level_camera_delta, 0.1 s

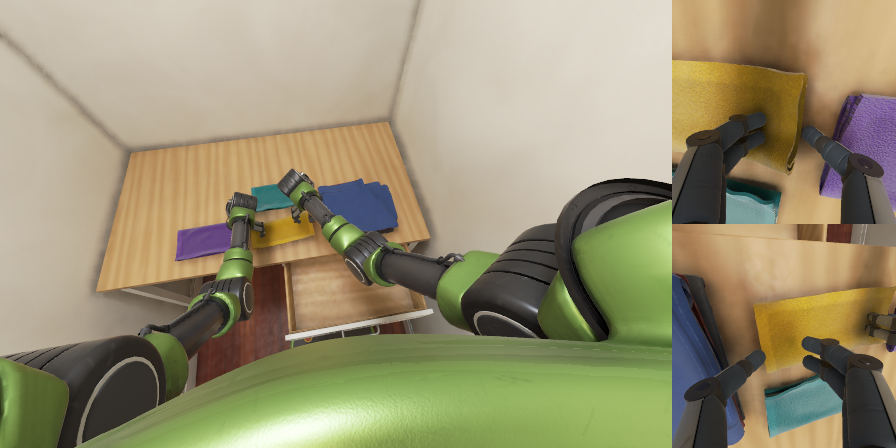R -120 864 447, -24 97 -5, -95 -25 -22, 40, tips 0 -29 146, 12 28 146, -12 28 146. L -338 928 403, 15 99 4, -96 16 -21, 40, tips 0 29 146, 12 -28 147, -12 -28 147. Base. Head -12 64. Camera 1772, 0 90 44, 100 0 0

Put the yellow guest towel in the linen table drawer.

R500500500500500500499t500500500i500500500m500499500 L499501500500500500499t500500500i500500499m500500499
